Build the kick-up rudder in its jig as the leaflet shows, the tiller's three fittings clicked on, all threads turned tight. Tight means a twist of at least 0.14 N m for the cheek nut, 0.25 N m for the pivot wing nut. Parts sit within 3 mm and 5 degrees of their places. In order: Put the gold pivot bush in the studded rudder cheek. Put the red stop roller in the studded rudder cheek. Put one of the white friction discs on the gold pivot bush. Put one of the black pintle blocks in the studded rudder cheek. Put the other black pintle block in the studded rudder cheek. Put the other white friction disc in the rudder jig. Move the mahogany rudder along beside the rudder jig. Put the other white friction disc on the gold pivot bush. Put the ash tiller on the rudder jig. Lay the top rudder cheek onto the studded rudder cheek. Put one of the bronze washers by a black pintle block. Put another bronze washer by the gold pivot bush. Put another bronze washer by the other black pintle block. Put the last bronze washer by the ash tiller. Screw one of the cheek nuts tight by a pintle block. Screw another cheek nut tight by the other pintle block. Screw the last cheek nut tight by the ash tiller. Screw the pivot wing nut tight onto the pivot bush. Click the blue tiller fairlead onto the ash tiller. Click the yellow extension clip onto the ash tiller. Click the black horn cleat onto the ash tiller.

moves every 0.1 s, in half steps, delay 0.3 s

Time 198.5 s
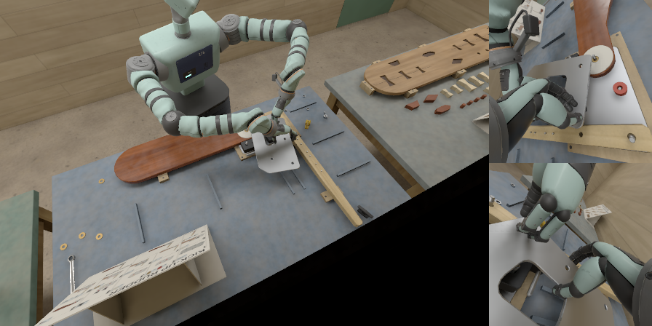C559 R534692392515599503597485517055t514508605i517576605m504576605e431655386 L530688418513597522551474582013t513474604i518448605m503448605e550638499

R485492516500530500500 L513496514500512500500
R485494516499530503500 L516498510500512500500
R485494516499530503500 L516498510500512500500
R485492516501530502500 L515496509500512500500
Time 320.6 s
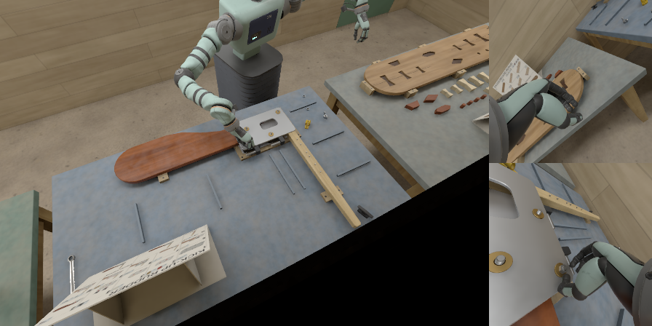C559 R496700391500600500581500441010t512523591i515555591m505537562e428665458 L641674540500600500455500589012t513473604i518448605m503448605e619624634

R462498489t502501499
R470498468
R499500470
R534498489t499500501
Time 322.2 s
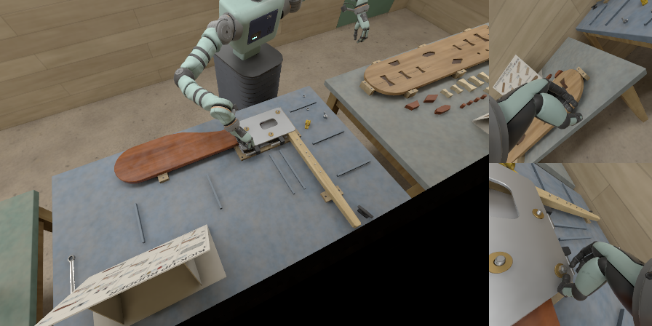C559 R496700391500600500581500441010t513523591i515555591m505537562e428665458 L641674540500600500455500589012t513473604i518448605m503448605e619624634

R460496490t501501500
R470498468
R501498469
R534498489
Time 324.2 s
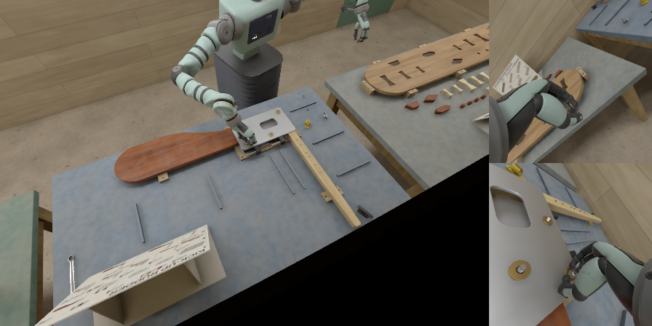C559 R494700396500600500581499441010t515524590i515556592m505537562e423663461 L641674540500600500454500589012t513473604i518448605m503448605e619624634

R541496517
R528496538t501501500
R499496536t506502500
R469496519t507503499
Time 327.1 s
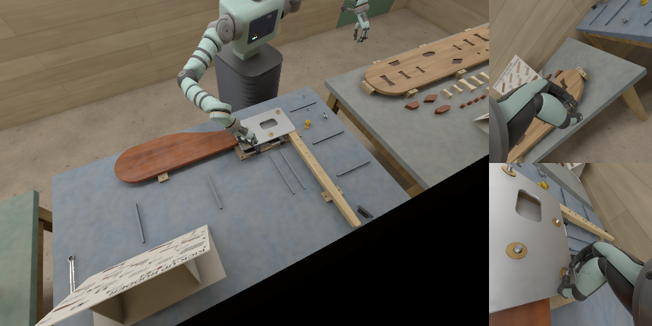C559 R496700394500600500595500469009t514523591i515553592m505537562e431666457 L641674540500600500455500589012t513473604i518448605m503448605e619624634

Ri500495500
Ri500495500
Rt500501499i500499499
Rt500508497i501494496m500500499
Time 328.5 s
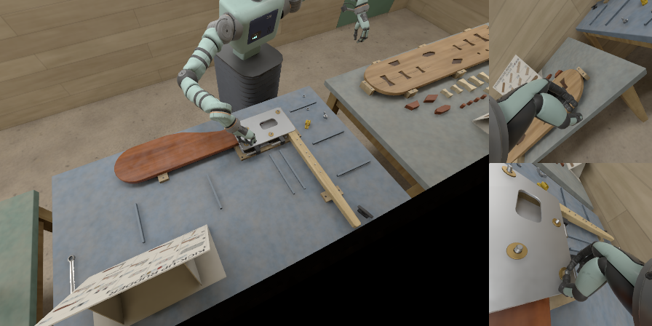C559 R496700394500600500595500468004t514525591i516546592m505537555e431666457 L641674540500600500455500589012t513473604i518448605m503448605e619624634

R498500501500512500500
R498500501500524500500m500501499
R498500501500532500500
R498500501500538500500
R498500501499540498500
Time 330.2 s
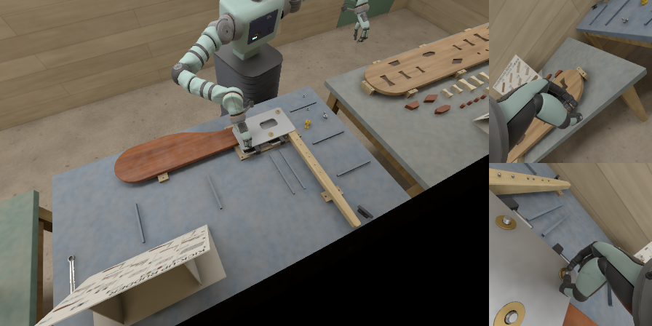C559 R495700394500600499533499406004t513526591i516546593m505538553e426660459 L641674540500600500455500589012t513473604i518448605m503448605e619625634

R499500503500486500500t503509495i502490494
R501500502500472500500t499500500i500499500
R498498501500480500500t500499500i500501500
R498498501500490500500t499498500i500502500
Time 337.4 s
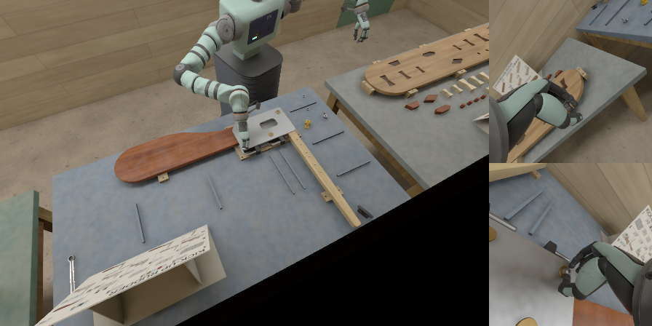C559 R495700394500600499509499400005t514525591i515551592m506536562e428659457 L641674540500600500455500589012t513473604i518448605m503448605e619625634

R498498501i501495500
Rt501504499i501497498
Rt502511496i502492494m500500498
R499496503500502500500t502516493i503487490m500500497
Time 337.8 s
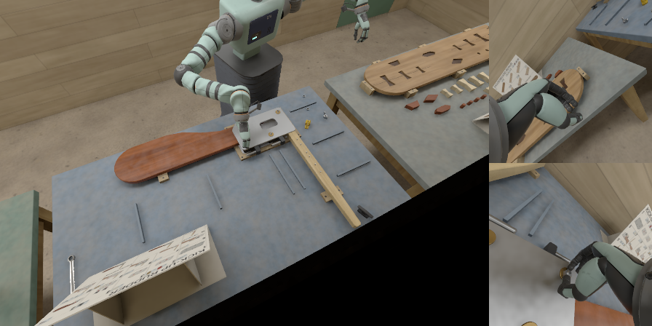C559 R495700393500600499508499400005t514523590i515546592m506536562e429660457 L641674540500600500455500589012t513473604i518448605m503448605e619625634

R499498503500512500500t502517491i503485489
R498498501500522500500t502518490i503483488m500500497
R498498501500530500500m500500497
R496498502500534500500
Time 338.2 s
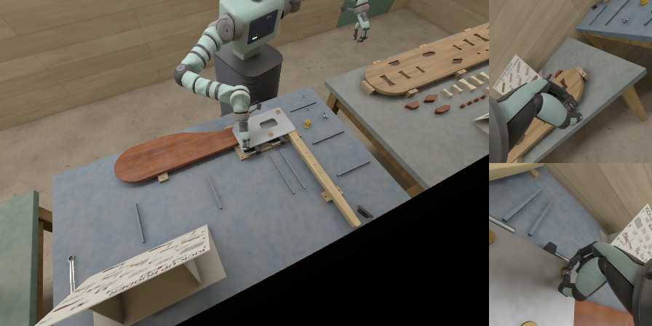C559 R495700394500600500504500400003t514525591i516546592m506536559e429660457 L641674540500600500455500589012t513473604i518448605m503448605e619625634

R496498502500536500500m500500497
R496498502500538500500
R496498502500538500500
R497498503500536500500t505518489m500500498
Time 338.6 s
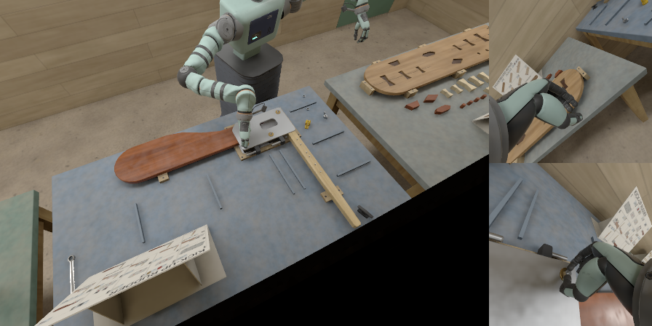C559 R495700394500600500479500402003t512526591i515546592m506536556e434661455 L641674540500600500455500589012t513473604i518448605m503448605e619625634

R497498503500536500500
R497498503500538500500
R497498503500538500500m500501499
R495500504500536500500
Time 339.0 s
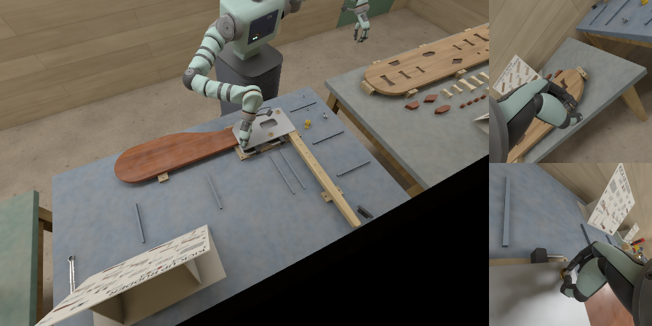C559 R495700394500600500453500412003t511526591i515547593m506536554e440661452 L641674540500600500455500589012t513473604i518448605m503448605e619625634

R495500504500528500500
R495498504500520500500
R495498504500512500500
hold
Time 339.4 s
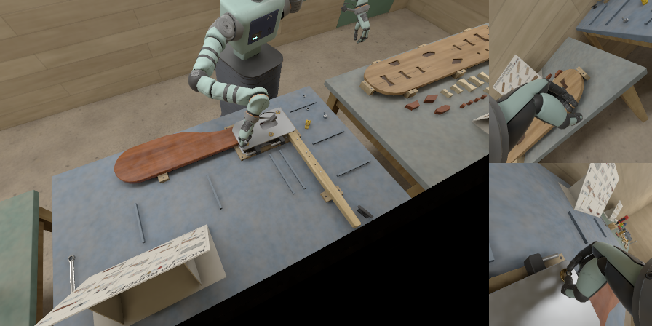C559 R495700394500600500432500426004t510526591i515547593m506537553e445661450 L641674540500600500454500589012t513473604i518448605m503448605e619625635

Rt509518489
hold
R495500504500498500500t508514493i503486491
R495500504500486500500t503505498i501495497
R497500503500474500500t500499500i500501500
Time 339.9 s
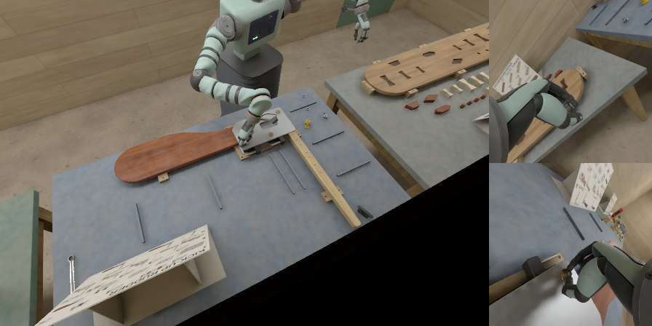C559 R495700394500600500429500430004t509526591i516547593m506537553e447660450 L641674540500600500455500589012t513473604i518448605m503448605e619625635

R497498503500480500500t499498500
R497496503500492500500t499497500i500502500
R497486503500492500500t499497500i499503500
R497474508500484500500t500495499i499508499m500500501
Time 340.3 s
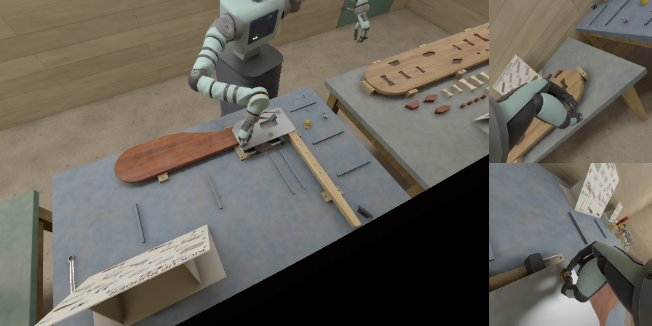C559 R494700394500600500438499421005t510525591i516548593m506537553e444661451 L641674540500600500455501589012t513473604i518448605m503448605e619625635

R497466508500478500500t503499499i499507499m500499505
R496464506500478500500t504502500i499504499m500498506
R498474505502486499500t505503500m500499506
R499488503502494499500m500500505
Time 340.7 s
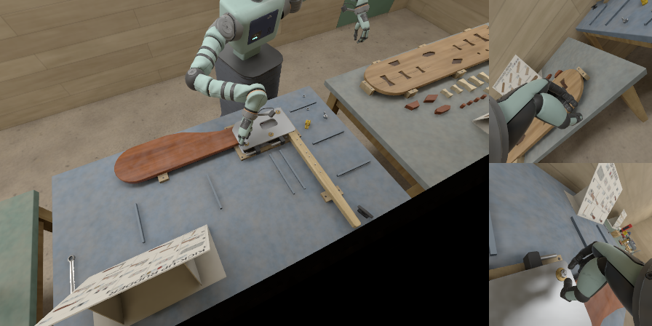C559 R494696395499600499448499415012t509521591i515554592m506537554e440659452 L641674540500600500455500589012t513473604i518448605m503448605e619625634

R500496500t502501500
hold
hold
hold
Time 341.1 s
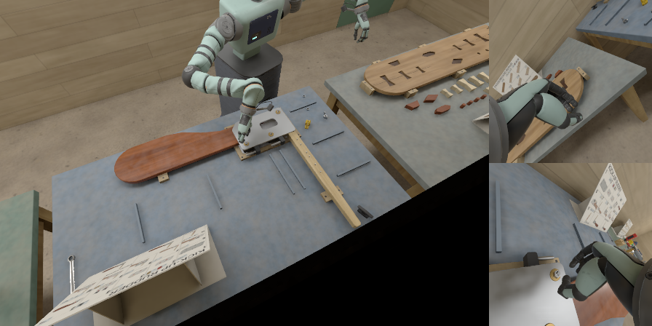C559 R494693395499600500454500411009t514523591i514555592m506536561e439658452 L641674540500600500455500589012t513473604i518448605m503448605e619625634

R496512502499494498500
R496528502499488498500e492522506
R498526501498490501500e494524507
R498520501498494501500
R498514501499496498500
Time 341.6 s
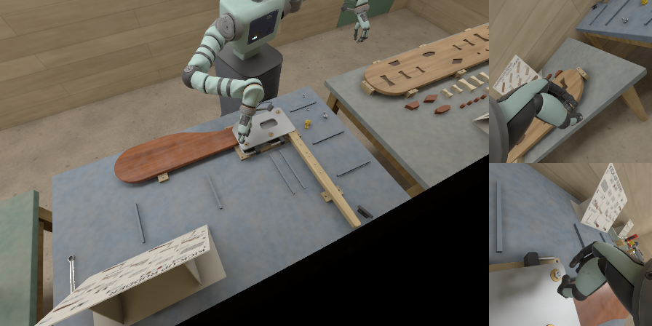C559 R494696395500600500457500409009t514524591i514555592m506536562e437660453 L641674540500600500455500589012t513473604i518448605m503448605e619625634

R499508503
R499502503500500500500
R498500501
hold
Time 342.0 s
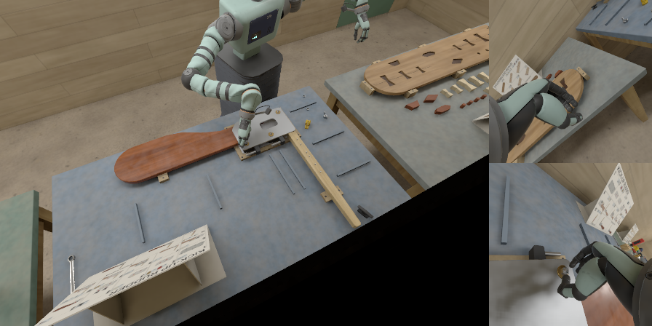C559 R494700395500600499460500408009t514524591i514555592m506536562e437662454 L641674540500600500455500589012t513473604i518448605m503448605e619624634

hold
hold
R501496497500494500500t501504500i501495500
R501496493500488500500
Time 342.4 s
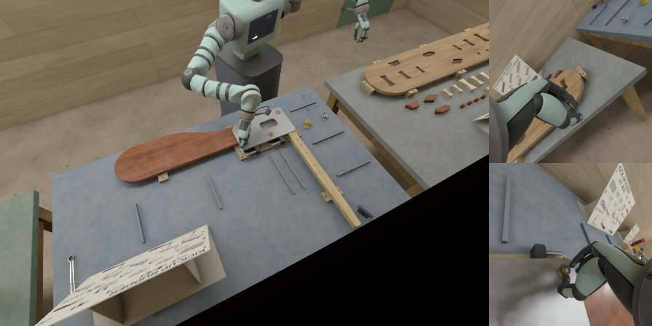C559 R493700395500600499460500408009t514524591i514555592m506536562e437662454 L641674540500600500455500589012t513473604i518448605m503448605e619624634

Rt500504500i501495500
R499496498500498500500t500499499i501495500
Ri500495500
Rt500499499i500495500
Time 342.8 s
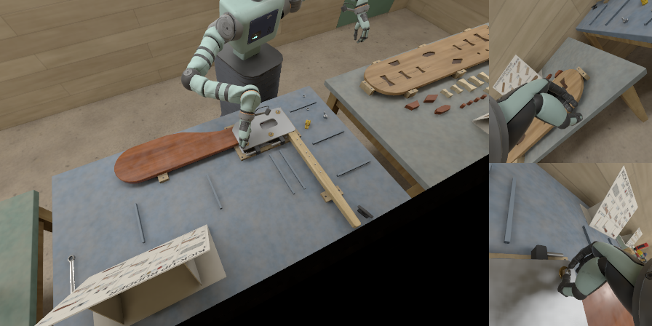C559 R494700394500600499465500406006t515525591i515550592m506536562e436662454 L641674540500600500455500589012t513473604i518448605m503448605e619624634

R498498501i500495499
Rt501507497i501495496
Rt501514494i502490492m500500498
R499498503500502500500t502519491i503486489m500500497
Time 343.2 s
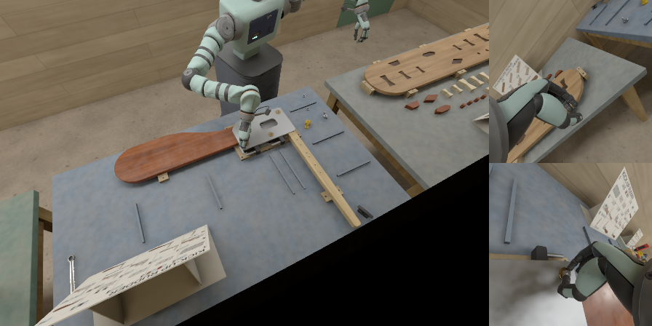C559 R494700394500600500465500406005t514523591i516545592m506536562e437662454 L641674540500600500455500589012t513473604i518448605m503448605e619624634

R498498501500512500500
R498498501500524500500t502519490i503483488m500500497
R498498501500534500500m500500497
R497498503500542500500
R497500503500546500500
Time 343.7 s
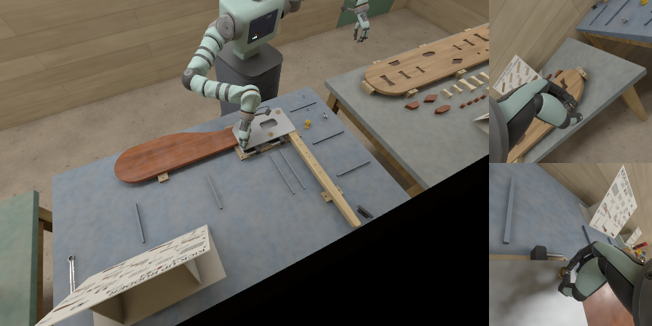C559 R494700394500600500457500410003t514525591i516546592m506536559e439662453 L641674540500600500454500589012t513473604i518448605m503448605e619624634

R497500503500544500500m500500497
R495500504500534500500
R495500504500522500500
R495500504500512500500
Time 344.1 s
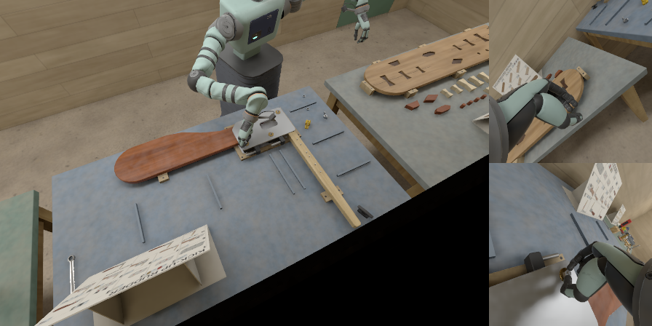C559 R494700394500600500433500426003t510526591i516547593m506536556e446662450 L641674540500600500454500589012t513473604i518448605m503448605e619624634

Rt509519489m500501499
hold
hold
Rt506510495i502490494
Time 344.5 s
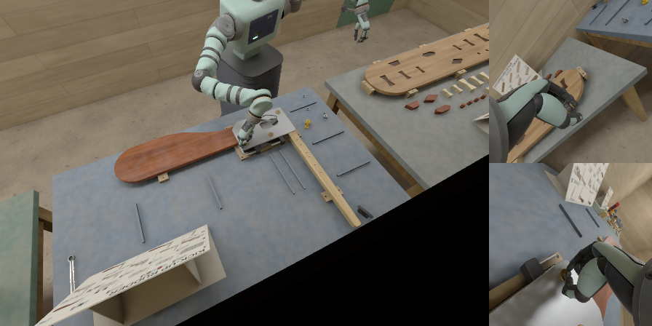C559 R494700394500600500423500436004t508526591i516547593m506537553e448661450 L641674540500600500455500589012t513473604i518448605m503448605e619624635

Rt499500500i500499500m500499501
Rt500499500i500501500
Rt500498500i500502500
Rt500497500i500503500
Rt500497500i500503500
Rt502497499i499507499m500500503
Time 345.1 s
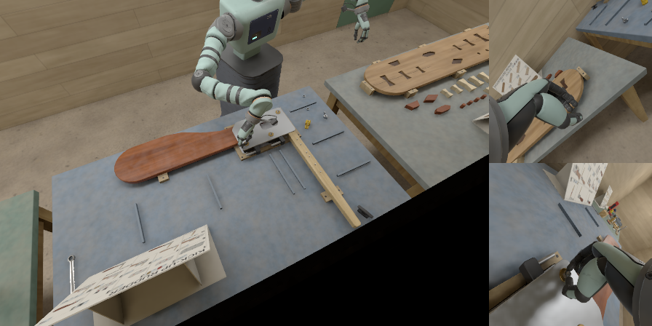C559 R494700394500600500423500436005t508525591i516548593m506536554e448661450 L641674540500600500455501589012t513473604i518448605m503448605e619624635

Rt504500499m500500505
Rt505502499i499504499m500500505
Rm499500505
Rt503502500
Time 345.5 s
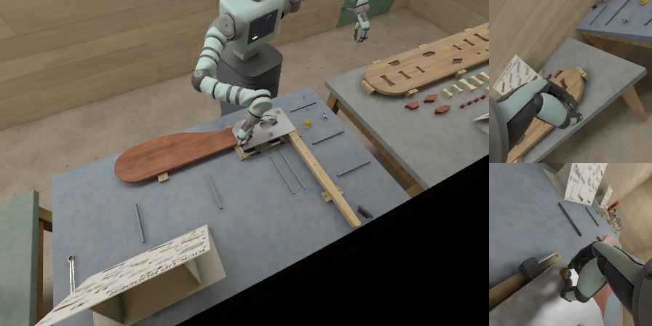C559 R494700394500600500423500436011t510521591i515554592m506536556e448661450 L641674540500600500455500589012t513473604i518448605m503448605e619624634

Rm500501503
hold
Rt502502500
hold
hold
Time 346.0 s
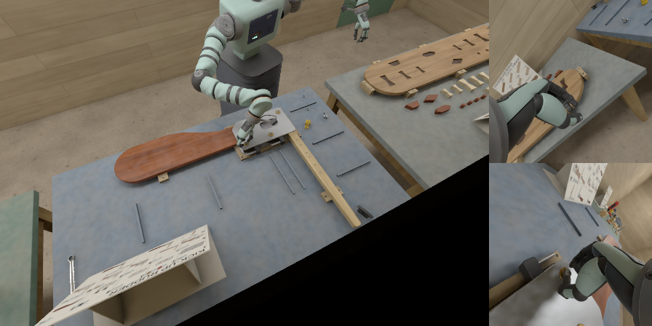C559 R494700394500600500423500436010t514523591i514555592m506537562e448661450 L641674540500600500455500589012t513473604i518448605m503448605e619624634

hold
R496486502500486500500
R497472503500470500500
R496464506500462500500
R497462508500460500500t499500500
R498474505500474500500
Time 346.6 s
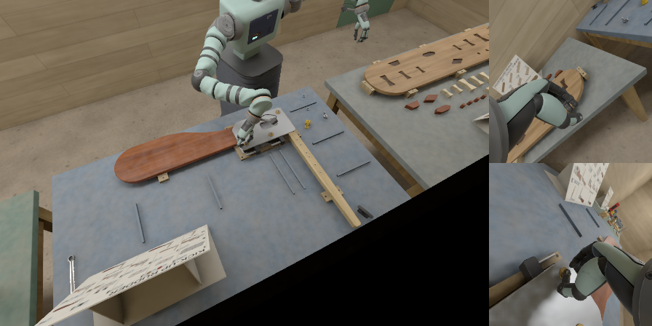C559 R494698394500600500431500428009t515525591i514555592m506537562e445660450 L641674540500600500455500589012t513473604i518448605m503448605e619624634

R499490503500490500500t499499500
hold
hold
hold
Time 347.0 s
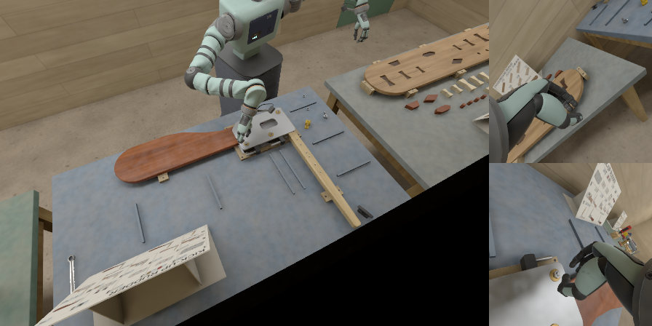C559 R493693395500600500446499416008t515525591i514555592m506537562e441659452 L641674540500600500455501589012t513473604i518448605m503448605e619624634

hold
R514478516500482500500t500498500i500501500
R535464528500464500500
R557472542502452499500e504512500
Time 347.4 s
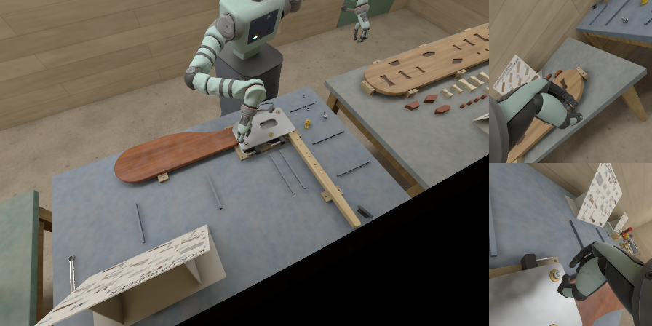C559 R494692396500600500448500414009t514524591i514555592m506537562e441659452 L641674540500600500455500589012t513473604i518448605m503448605e619624634

R574486556502442499500
R583494561500438500500
R585496562499436498500
R585498562501436497500
